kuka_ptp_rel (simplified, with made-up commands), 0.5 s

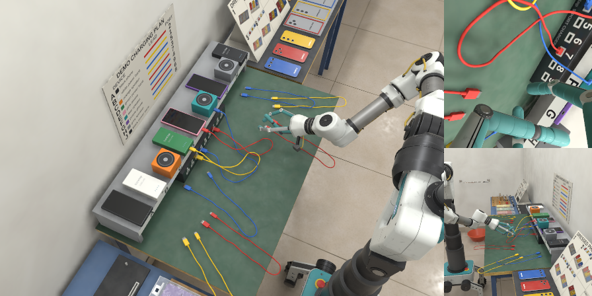R joints 1 76 -53 122 -26 -48 104, 517 -366 71, 83 -7 -56, 56 -5 83, 49, tips 0 53 154, 17 10 199, -17 10 199. Torso joints 433. Base. Camera 223 572 1385, 25 -49 -83, -90 -44 -1

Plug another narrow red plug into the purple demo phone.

PTP_REL {A1 -8.27, A2 6.34, A3 0.37, A4 -3.32, A5 -10.44, A6 -0.74, A7 17.52}
GRIP(49.8)
